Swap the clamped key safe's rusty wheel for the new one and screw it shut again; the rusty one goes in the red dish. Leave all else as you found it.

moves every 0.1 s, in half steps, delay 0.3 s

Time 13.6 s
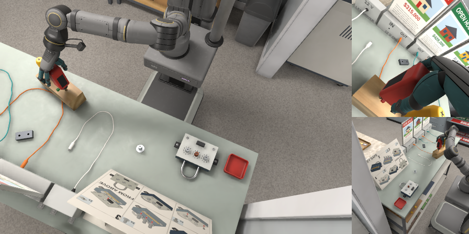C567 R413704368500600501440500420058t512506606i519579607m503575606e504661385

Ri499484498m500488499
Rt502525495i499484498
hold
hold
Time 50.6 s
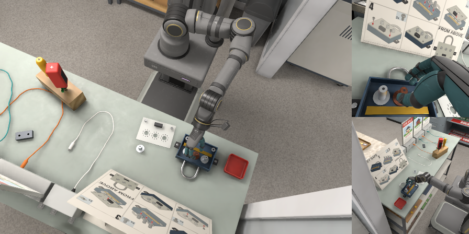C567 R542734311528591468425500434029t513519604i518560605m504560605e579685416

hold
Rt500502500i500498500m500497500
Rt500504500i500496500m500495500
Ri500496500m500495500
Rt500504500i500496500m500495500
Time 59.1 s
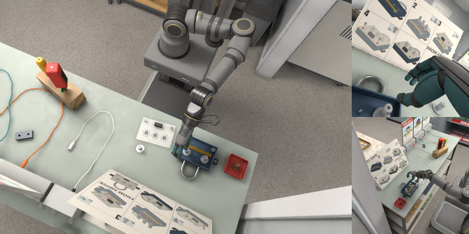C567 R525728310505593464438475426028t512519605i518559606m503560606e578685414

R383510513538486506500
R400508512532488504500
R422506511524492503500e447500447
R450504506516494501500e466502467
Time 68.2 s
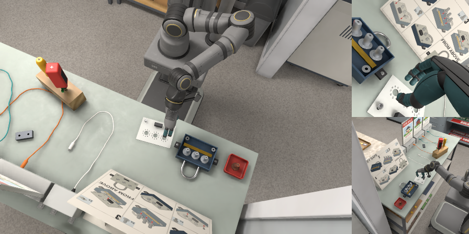C567 R514731333501600498472498404028t513519604i518559606m503559605e575675414

R481510514
hold
hold
hold
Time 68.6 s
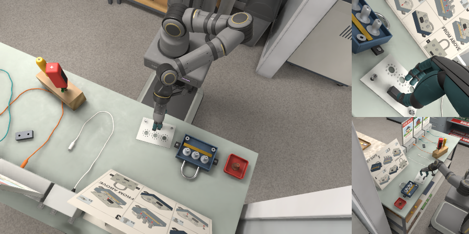C567 R505736341500600499475499403028t513519604i518559606m503559605e572673410

hold
hold
R498500498
R498502498
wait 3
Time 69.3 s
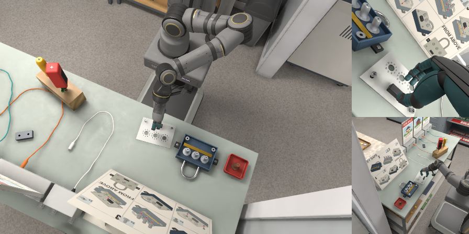C567 R505736341500600500475500403028t513519604i518559606m503559605e572673410

R498514502500498500500
R498530502
R496540499
R496538499
R498526500
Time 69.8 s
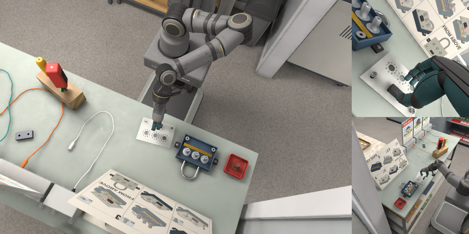C567 R505737341500600500476500403028t513519604i518559606m503559605e572674409

hold
hold
hold
Rt500501501i500496500m500498501
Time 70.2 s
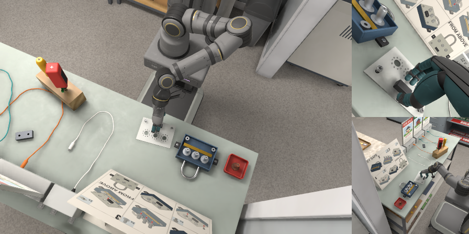C567 R505744341500600500476500403028t513519604i518559606m503559605e572676407

Rt500503501i500494500m500496501
Rt500504500i500494500m500495500
Rt500505500i500493500m500494500
Rt500505500i500494500m500494500
Rt500504500i500493500m500494500
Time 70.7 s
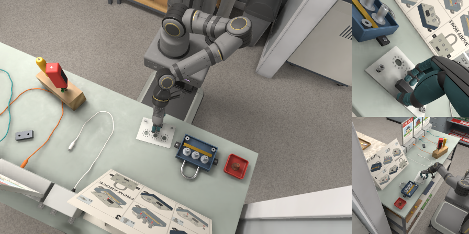C567 R505744341500600500476500403025t513520605i518556606m503558606e572676407

Rt500505500i500493500m500494500
Rt499500500i500498499m500494499
Rt500504499i500494498m500498499
Rt501511497i500492497m501498498
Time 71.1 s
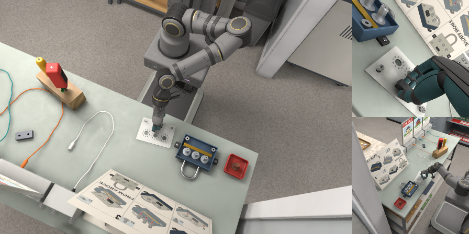C567 R505744341500600500476500403013t513525605i518549606m503550606e572676407

Rt501517495i499489496m501497498
Rt501518494i499489495m500496498
Ri499488495m500495498
R498496500494502501500
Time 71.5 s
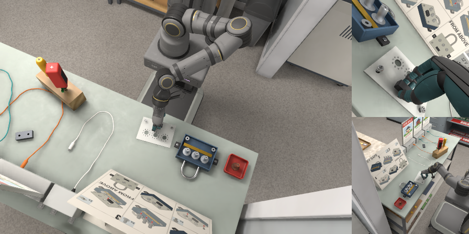C567 R505744341500600500476500403010t513525605i518547606m503548605e572676407

R498494500489504502500
R500492502485504503500
R500488502487504504500
R500476502
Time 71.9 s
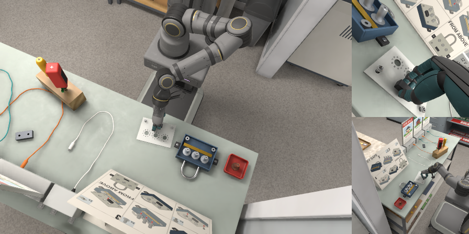C567 R505744341499600498475498403009t513526605i519547606m503548606e572676407

R500460500496502501500
R507436495t503516495i498487495m500494497
R520420490e507480538
R550430473500504500500
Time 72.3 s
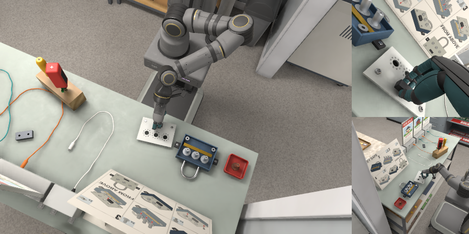C567 R505741341497600491474491404009t512526604i519547606m503549606e574676411

R580454459500508500500
R602474447500510500500
R609482444498510500500e523534539
R609486444498508500500e521542527
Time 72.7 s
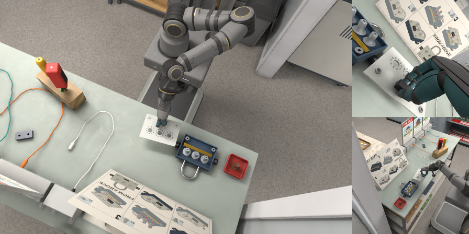C567 R511729338497600491472491404009t513526605i519547606m503548606e575673417

R609488444498508500500e518546514
R607490446500508500500e513542505
R598496450500508500500e509540496
R568512465
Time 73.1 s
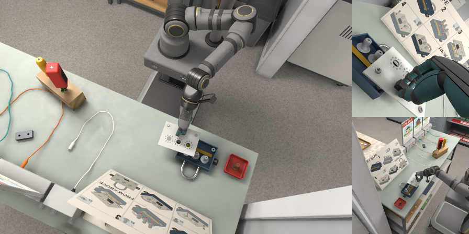C567 R530726329496600491467490406009t513526605i519547606m503548606e579678424

R536526481498504498500
R512524492
hold
hold
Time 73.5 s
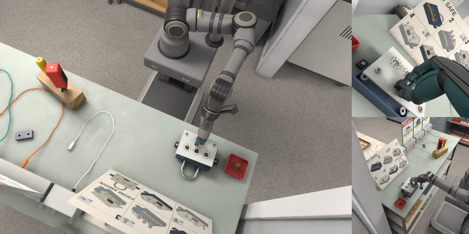C567 R546727321495600492463490408009t513526605i519547606m503548606e581685424

R498498500
hold
Rt503517494
R498502500500502500500
R498506500502506500500
R498512500
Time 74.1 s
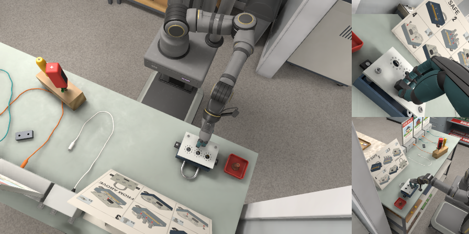C567 R547729320496600491462490408009t513526605i519547606m503548606e581687424

R496514499
R496516501
R496516501500498500500
R498514502
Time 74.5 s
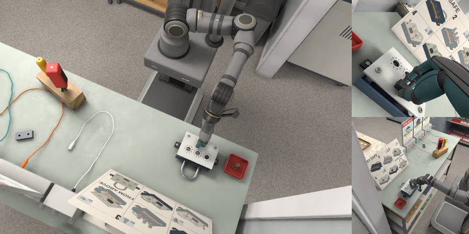C567 R547730320496600492460491409009t514526604i519547606m503548606e581688424

R498510500
R498508500
R498506500
R498508500500502500500
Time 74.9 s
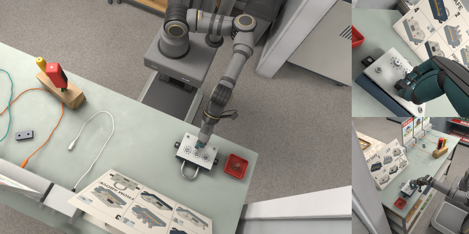C567 R546733320496600492461491409009t514526604i519547606m503548606e581689424

R498508500500504500500
Rt503516495i497486494m501494497
hold
hold
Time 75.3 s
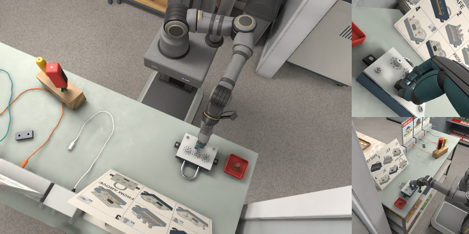C567 R546735320496600492460491409009t514526604i519547606m503548606e581689423

Ri500487495
R498500500t502513496i500490496m500496498
Rt501504499i500497499m500499499
Rt500499500i499501500m500501500
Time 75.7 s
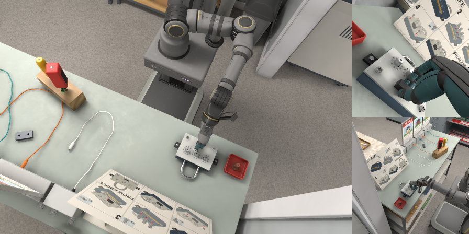C567 R547736320495600492459491409009t514526605i517547606m504548605e581690423

Rt500499500i499501500m500501500
Rt500498500i499502500m500502500
Rt500498500i500502500m500503500
Rt500495500i500506500m500506500
Rt500493500i501511499m500509500
Rt500496500i501509499
Rt500499500
Ri501501500
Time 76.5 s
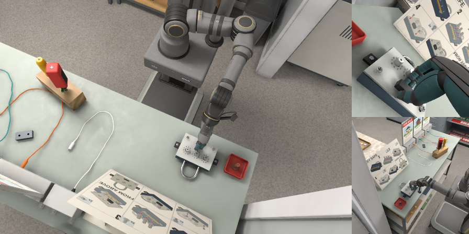C567 R547736320495600492459491409018t513522605i516551606m504553606e581690423

hold
Rt499501500
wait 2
R498480500t500495500i500505500m500505500e500498500
R491460502498502498500t500489500i500511500m500510500e500492502
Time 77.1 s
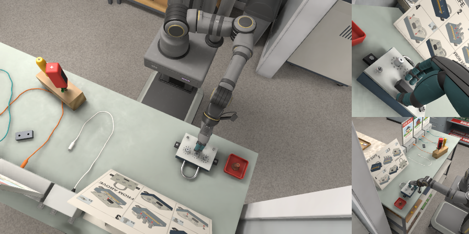C567 R547736320495600492459491409028t513519605i518559605m504560606e581690423

R470446508495508497500t500485500i500515500m500515500
R442446517489516496500t500485500i500514500m500514500
R409462525480524496500
R388480531476528495500e500494508
R375492534473532494500e500500502
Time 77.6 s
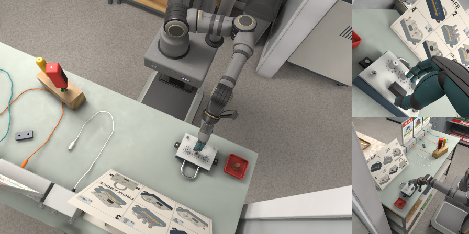C567 R545731321496600491458490410047t512510605i518570606m504569606e581689424

R371496535473534493500e499498494
R371498535473534493500e497500483
R371498535475534495500e493498472
R373498534482534498500e490502459
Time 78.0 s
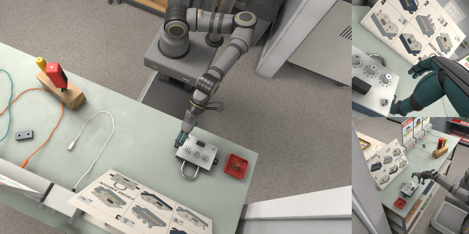C567 R528726325497598479444481420066t512500605i518578606m504578606e581687425

R373496534492536500500e484502446
R373496532500536500500
R373496532502536500500
R373496532502536500500
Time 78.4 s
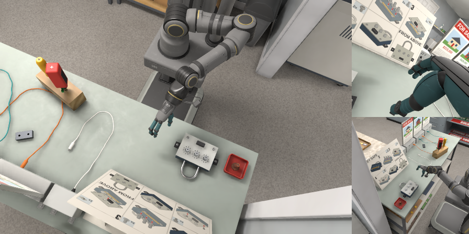C567 R505725331495593465428472437066t512500605i518578606m504578606e580686421

R373496532502536500500e458498422
R378496530504536501500e454502423
R385496526508534502500e446504424
R400496521518532500500e445508430
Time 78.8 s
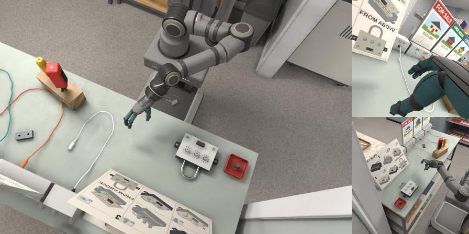C567 R480724337487593467415472456066t512500605i518578606m504578606e573685405

R415496516527528497500e444516434
R426498514533528496500
R428498514535528497500
R428498514535528497500
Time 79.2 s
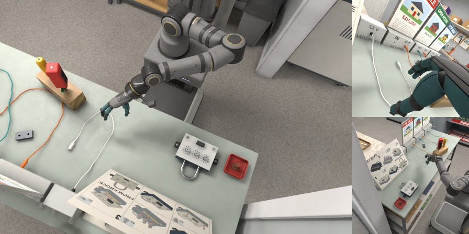C567 R463724341481595475408474471066t512500605i518578606m504578606e566685395

R426496514535528497500
R426498514535528497500
R426498514535526497500
R428500514536526495500e402524460
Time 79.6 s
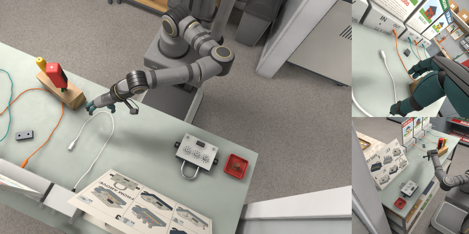C567 R450724344481598498403481482066t512500605i518578606m504578606e555689384

R428498514534526495500e398524467
R430500512533526496500
R432500513531524496500
R445500511525520497500
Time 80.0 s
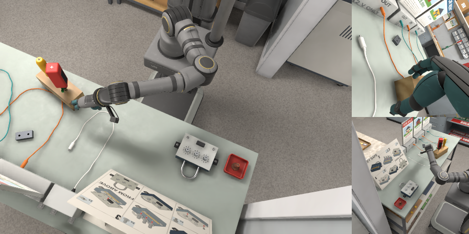C567 R437723347485596523401486495066t512500605i518578606m504578606e539693375

R460500508519514498500
R479500504
R491500502
R498498502500500500500
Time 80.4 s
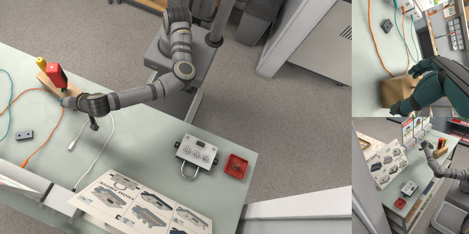C567 R426723350492590543401488508066t512500605i518578606m504578606e521696371

hold
hold
R498498508
R498498518
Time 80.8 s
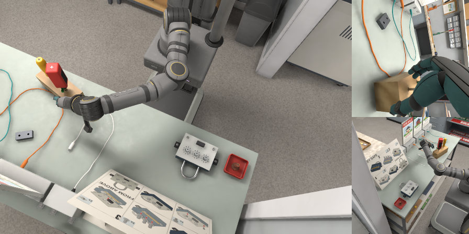C567 R423723351494588547401488510066t512500605i518578606m504578606e517696371

R497500534
R495502544
R495502536
hold
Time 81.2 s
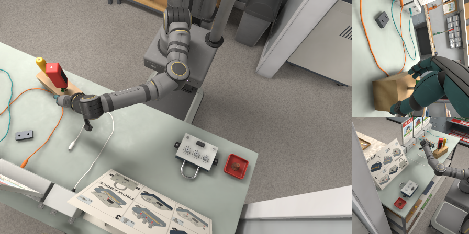C567 R423723352494588547401488510066t512500605i518578606m504578606e517696371

R498500508
hold
hold
R502498480t500496500i500504500m500504500
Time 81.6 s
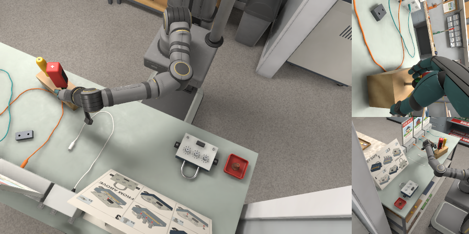C567 R422723358494588547401488510066t512500605i518578606m504578606e520696371

R504490462498500500500t500494500i500506500m500506500
R503462454490496498500e480478500
R504432462479490494500e491454504
R494404491469484492500e498430508
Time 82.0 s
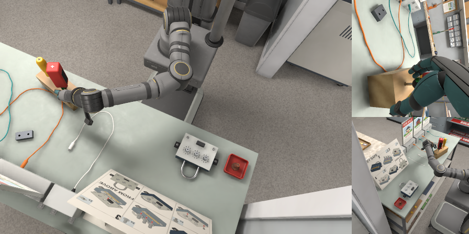C567 R423723356494588547401488510071t512497605i518581606m504581606e520696371

R484392519463480491500
R469392551461480490500
R462400570461480490500
R455408581461480490500
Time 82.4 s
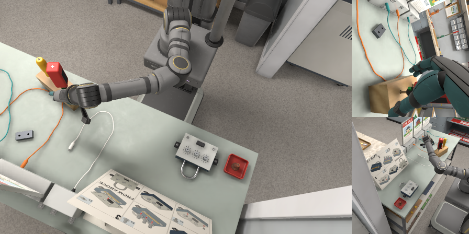C567 R423711350495594535400492505078t512494605i518584606m504584606e518690372

R456416579463482491500e466408546
R463430564471484492500e465430542
R472450547479488494500
R485470525
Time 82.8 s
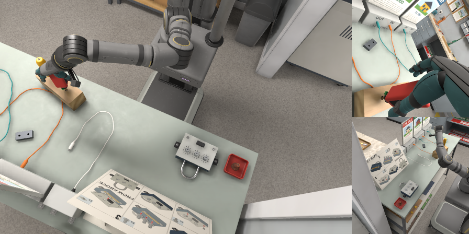C567 R416694361498599511400499494078t512494604i518584606m504584606e517672377

hold
hold
hold
R502514502498504502500
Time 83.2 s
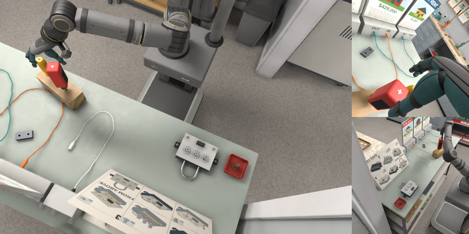C567 R412685369501600499401501487078t512494604i518584606m504584606e512661384

R504530503498506502500
R504548503
R502560500498502502500
R500566500
R500564498e511520486
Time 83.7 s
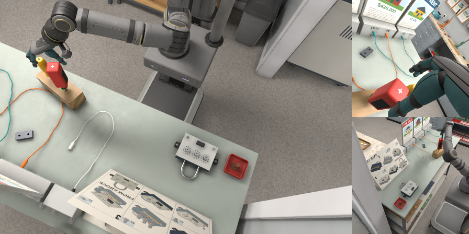C567 R412687369501600498401500489078t512494604i518584606m504584606e513661383

R500556498
R500544498
R500526500
hold
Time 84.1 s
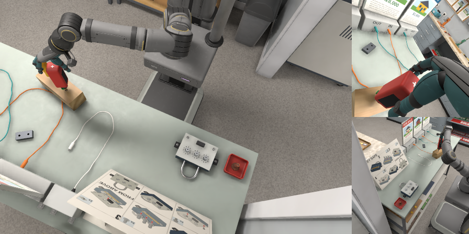C567 R413698369500600497401500490078t512494604i518584606m504584606e515664381

hold
R498500500
hold
Rt500505500m500494500
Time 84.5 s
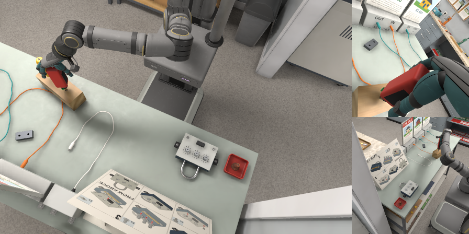C567 R413704369500600497401500490078t512494604i518584606m504584606e516666380

Rt499512501i500491502m500484500
Rt499524501i501484502m499486500
Rt499527501i501484502m499488501
Rt500523499i500485500m500489500
Rt501523497i499487499m500489500
Rt501525496i499484498m501488499
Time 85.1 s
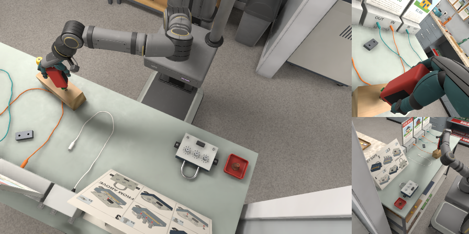C567 R413704369500600497401500490055t512506606i518576607m503571606e516666380

Ri499484498m501487498
Rt500525495i499484497
hold
Rm500488497
hold
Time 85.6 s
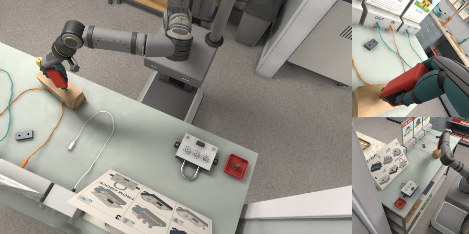C567 R413704369500600497401500490037t511516607i518565608m504565608e516666380

hold
R498480498504500499500
R499458494
R499424494504500501500
R503406496
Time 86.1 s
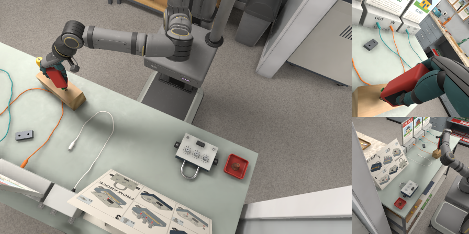C567 R413704369500600497401499490037t510516607i518564607m503565607e516666380

R522404492500498500500e504480513
R548420485500494500500
R583452472500490500500
R608480462500486500500
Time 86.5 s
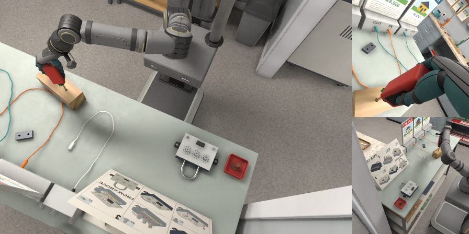C567 R413694368500600499401500490037t510516607i518565607m503565607e515664382

R621498457500484500500e607510507
R625504456500484498500e608520511
R627506456500484498500e605526517
R627506456500484498500
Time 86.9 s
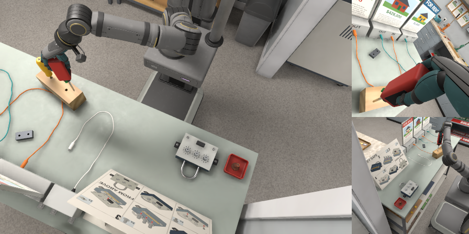C567 R425684364499600499401499485037t509516607i518565607m503565608e524661383

R627506456500484498500
R627504456500484498500
R627504456502484498500e583536535
R627504456502484500500
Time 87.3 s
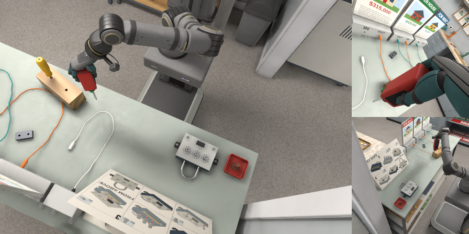C567 R447685356499600499403499475037t509516607i518565607m503565608e543665386

R627506456500484500500
R627506456500484498500
R625506458500484498500e553534541
R625504458500484498500e545534538
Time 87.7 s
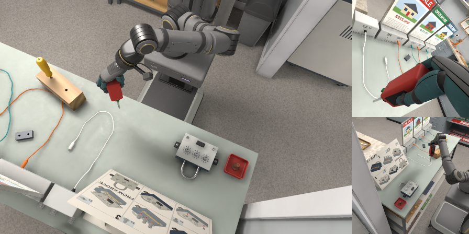C567 R470686349499600499406499466037t509516607i518565607m503565608e557671392

R625504458500484500500
R625504456500484498500
R625506456500484498500
R625504456500484498500e523520527
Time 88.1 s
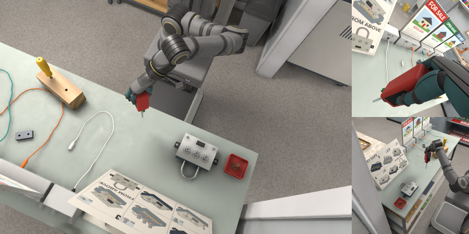C567 R492687341499600499410499457037t509516607i518565607m503565608e568677400

R620504459500484500500e518520520
R612504461500486500500e513516515
R590502469500488498500e508508512
R566500477500492498500
